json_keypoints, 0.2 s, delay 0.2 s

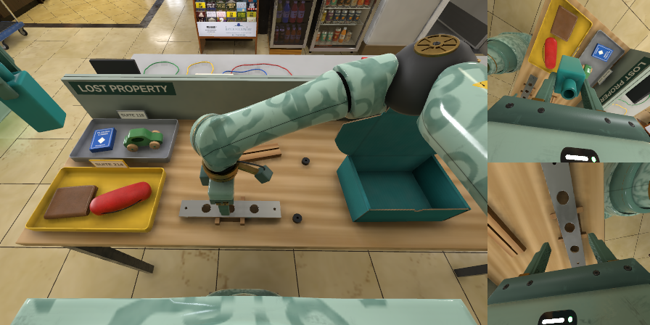R 362 44 895, 0 0 -100, -100 1 0, 73. L 460 408 1141, 0 0 -100, 95 32 0, 46. Base. Head 0 55. Camera 142 1 1352, 57 0 -82, 0 -100 0
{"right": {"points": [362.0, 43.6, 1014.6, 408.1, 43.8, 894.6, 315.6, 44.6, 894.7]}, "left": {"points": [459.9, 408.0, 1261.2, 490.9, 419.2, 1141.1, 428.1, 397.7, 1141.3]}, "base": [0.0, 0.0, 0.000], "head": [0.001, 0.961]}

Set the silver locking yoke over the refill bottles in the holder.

{"right": {"points": [356.3, 35.9, 965.5, 403.6, 35.7, 845.9, 311.1, 37.3, 845.1]}, "left": {"points": [459.9, 407.6, 1261.9, 486.3, 417.3, 1141.9, 432.8, 399.0, 1142.0]}, "base": [-0.1, 0.1, 0.000]}
